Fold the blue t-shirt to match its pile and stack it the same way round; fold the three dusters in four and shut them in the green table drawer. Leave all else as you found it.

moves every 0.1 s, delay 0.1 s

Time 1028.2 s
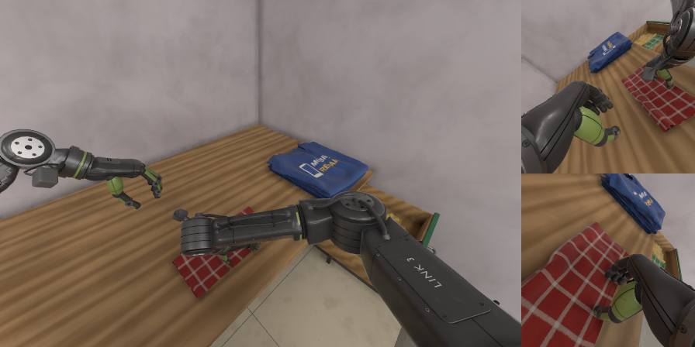C537 R485632331500600500561500579056t515511625i521582625m504583625r488582622l473585609e547571307 L431589342521598501424518438034t515478624i521429625m504428626r487428622l472427609e376564259 E500536

R501503499
hold
Rt501500500
R501503498m501500501
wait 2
Rt501505500i500495500m500495500r500495500l500495500
Rt500505500
Ri500495500m500495500r500495500l500496500
Rt500505500i500495500m500495500r500495500l500496500
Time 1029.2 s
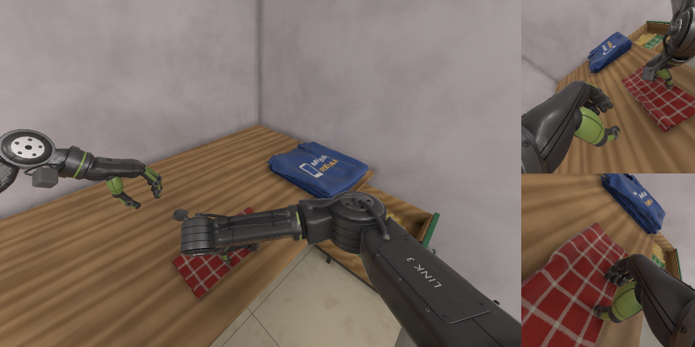C537 R485632331500600500561500579051t515513624i521578625m504579625r488578622l473580609e547571307 L431589342521598501424518438034t515478624i521429625m504428626r487428622l472427609e376564259 E500536

Ri500495500m500495500r500495500l500496500
Rt501505500i500495500r500495500l500496500
Rt501505500i500495500m500496500r500495500l500496500
Rt500505500i500494500m500496501r500495500l500495500
Rt500505500i500494500m500496501r500495500
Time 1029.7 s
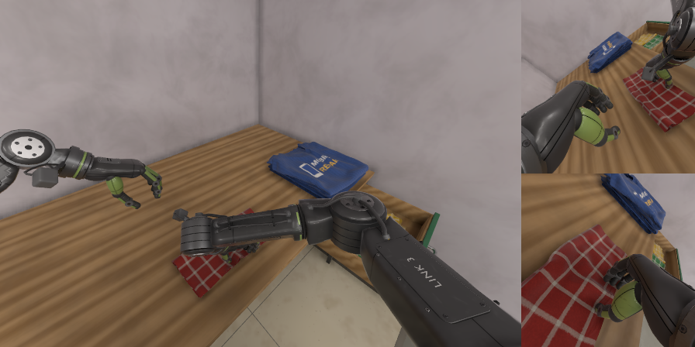C537 R485632331500600500561500579041t515516625i521572626m504572625r488571622l473574609e547571307 L431589341521598501424518438034t515478624i521429625m504428626r487428622l472427609e376564258 E500536

Rt500506500i500494500m500496500r500495500l500495500
Rt500506500i500494500m500495500r500495500l500495500
R501502498t500506500i500494500m500495500r500495500l500495500
R501503498t500507500i500493500m500495501r500495500l500495500
Rt500507499i500493499m500495500r500495500l500495500
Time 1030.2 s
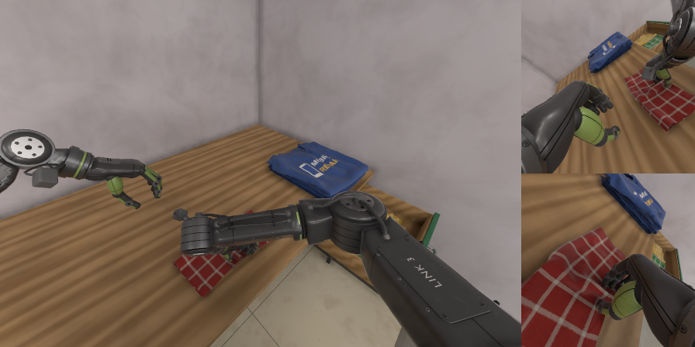C537 R485632331500600500561500579028t514521625i521563626m504565625r488563622l472567609e547571307 L431589341521598501424518438034t515478624i521429625m504428626r487428622l472427609e376564258 E500536

Rt501507500i500493500m500495500r500495500l500495500
Rt501507500i500494500m500495500r500495500l500495500
Ri500494500m500495500r500495500l500495500
Rt500508499i500492499m500495500r500494500l500494500
R502503499t500503500i500492499m500495500r500494500l500494500
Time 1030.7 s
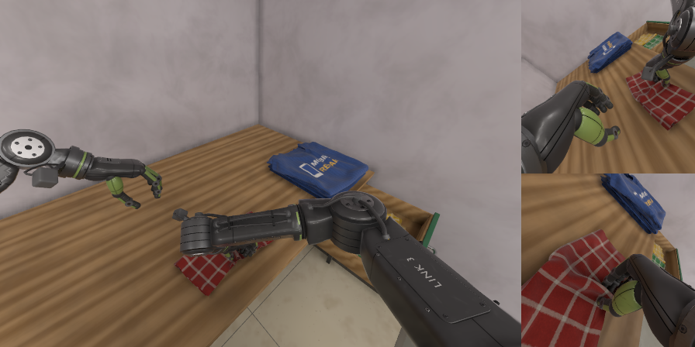C537 R485632331500600500561500579014t515527625i521555626m504557625r488555622l472558609e547571307 L431589342521598501424518438034t515478624i521429625m504428626r487428622l472427609e376564259 E500536

Rt500503499i500493498m500495500r500494500l500494500
Rm500495500r500495500l500494500
Rm500495500
Rm500495500
Rt501510498i500498499m500499499
